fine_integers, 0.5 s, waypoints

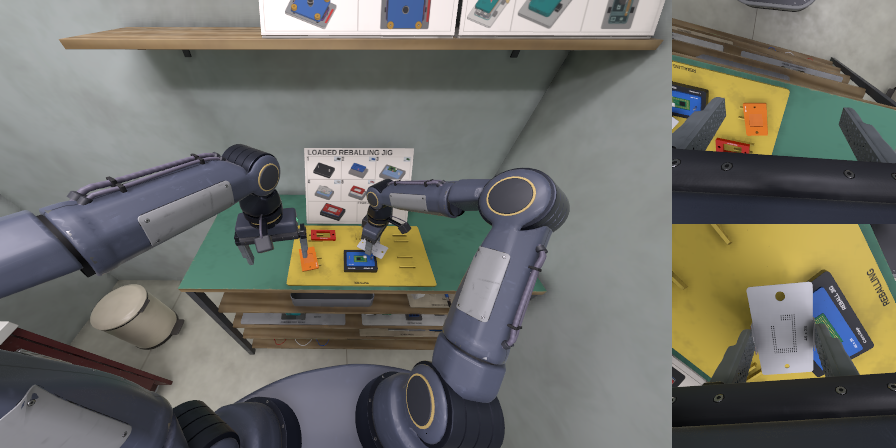R 508 -213 76, 0 0 -100, -74 67 0, 57. L 370 71 266, 0 0 -100, 0 100 0, 110. Base. Camera 52 -13 684, 68 -11 -72, -15 -99 0
50778,-21297,7624,-12732,28692,-24,5690,37049,7129,26604,1,-31395,-10,11000,0,0,0

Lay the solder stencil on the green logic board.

48935,-17303,6693,-20240,24018,-8,4748,37047,7132,26605,1,-31401,-2,11000,14,-1,0
